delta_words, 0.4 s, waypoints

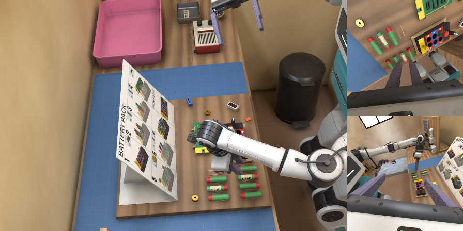R 136 902 1134, 13 41 -90, -91 42 6, 128. L 103 1151 787, 34 92 20, 23 -29 93, 25. Base. Camera 1266, -7 75 66, 100 9 0

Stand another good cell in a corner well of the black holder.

R right 0 L left 1 down 46 near 54 tipnear 16 ccw 15 tipleft 2 B500500500
